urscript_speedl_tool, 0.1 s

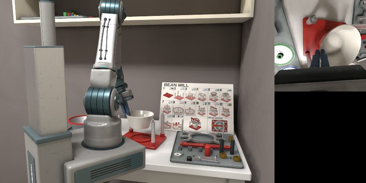R -52 356 1329, 31 95 -8, 92 -32 -23, 4. Base. Camera 495, 0 17 98, 100 0 0

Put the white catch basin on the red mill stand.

speedl(in_tool([0.007, -0.021, 0.119, 0.00, 0.00, 0.00]), a=5)
rq_move(255)
set_base([0.000, 0.000, 0.00])
